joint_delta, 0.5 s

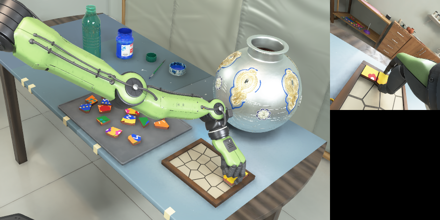R joints 30 49 26 -68 89, 336 -734 36, -4 -5 -100, -49 -87 6, 21, tips 16 22 124, 16 72 125, 6 45 63, -10 43 56. Torso joints 714. Base. Camera -622 -851 932, 76 29 -58, 40 -91 8

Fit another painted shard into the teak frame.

R502500492513505501t500498500i500502500m500500500r500500500 T497 B500500500
